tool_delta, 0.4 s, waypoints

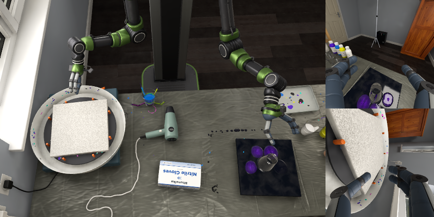R -482 1267 724, -10 36 -93, 3 -93 -36, 39, tips 0 -29 146, 12 28 147, -12 27 147. L 500 1115 406, 40 34 -85, -91 0 -42, 100, tips 0 59 145, 12 -58 147, -12 -58 147. Camera 1469, -1 90 44, 100 1 0

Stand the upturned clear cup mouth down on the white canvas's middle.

R485523491494486523543t500475500i500525500m500525500 L500500500500499500499t500500500i500500500m500500500
